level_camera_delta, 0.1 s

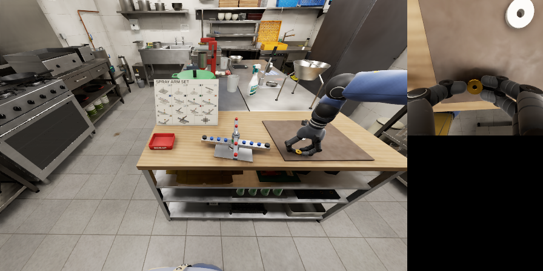R 498 541 489, -1 100 0, 99 1 -14, 25, tips 0 -27 159, 15 21 160, -15 21 160. Base. Camera 1410, 0 65 76, 100 1 0

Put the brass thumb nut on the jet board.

R500470500500500500518t500489501i500513500m500513500 B500500500
